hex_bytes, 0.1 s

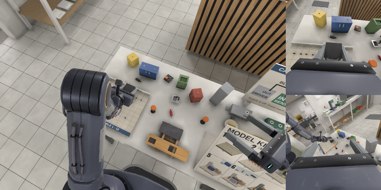R 290 505 132, -60 27 76, 80 31 52, 110. L -66 788 402, 34 62 71, 90 0 -43, 49. Base. Camera 1687, 0 91 42, 100 0 0

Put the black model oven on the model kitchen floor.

8008008008008008000007FD808806800800800A78800800800
